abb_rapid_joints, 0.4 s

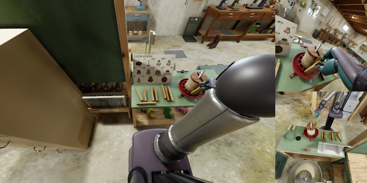R joints 47 11 -11 123 106 31 -116, 410 -327 271, 39 -8 -92, 78 -50 38, 0, tips 16 36 124, 16 55 126, 7 45 63, -10 43 56, -22 42 51. Torso joints 696. Base. Camera 14 151 772, 59 -2 -81, -3 -100 0
MoveAbsJ [46.6,10.6,-11.4,122.8,106.1,30.5,-115.6], vmax, fine, tool0;
g_MoveTo 0.0;
Set_thumb [15.8,36.0,124.1];
Set_index [16.4,55.2,125.6];
Set_middle [6.6,44.9,62.7];
Set_ring [-10.4,43.0,55.9];
Set_little [-22.2,41.9,50.6];
Set_torso [695.9];
Set_base [0.0,0.0,0.0];

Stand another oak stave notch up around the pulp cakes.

MoveAbsJ [46.0,14.6,-11.4,121.1,111.9,30.7,-120.4], vmax, fine, tool0;
Set_thumb [17.6,44.9,121.3];
Set_index [18.1,44.8,122.9];
Set_middle [6.6,44.7,62.8];
Set_ring [-10.8,42.4,55.7];
Set_little [-21.7,41.9,50.5];
Set_base [0.0,-0.1,0.0];
